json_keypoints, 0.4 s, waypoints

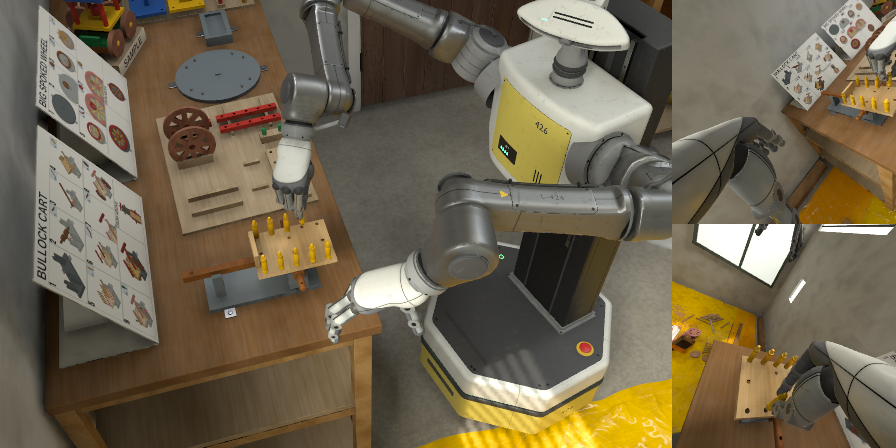R 636 -75 149, 3 4 -100, 68 73 5, 1, tips 16 37 134, 18 61 136, 7 48 68, -11 46 60. L 688 321 293, 0 0 -100, -86 52 0, 104, tips 9 10 133, 25 -112 135, 7 -113 135, -11 -113 131. Base. Camera 996 826 1174, -29 -60 -74, -88 47 -3
{"right": {"points": [631.7, -79.8, 269.1, 628.6, -82.8, 148.7, 642.9, -67.6, 149.8], "thumb": [16.4, 37.5, 134.2], "index": [18.0, 60.7, 135.8], "middle": [7.3, 48.3, 67.9], "ring": [-10.8, 46.3, 60.2]}, "left": {"points": [688.0, 320.3, 412.9, 635.3, 352.5, 292.8, 741.2, 288.6, 292.9], "thumb": [8.8, 10.0, 133.1], "index": [24.9, -112.4, 134.9], "middle": [6.5, -112.6, 135.3], "ring": [-11.3, -113.2, 131.3]}, "base": [0.0, 0.0, 0.000]}

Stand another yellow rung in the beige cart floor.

{"right": {"points": [632.9, -79.4, 266.3, 629.0, -83.0, 146.0, 643.0, -68.0, 146.8], "thumb": [17.2, 47.9, 131.1], "index": [19.3, 50.6, 131.7], "middle": [7.3, 48.1, 68.1], "ring": [-10.7, 46.0, 60.5]}, "left": {"points": [688.3, 321.1, 412.6, 635.5, 353.1, 292.5, 741.4, 289.2, 292.6]}}
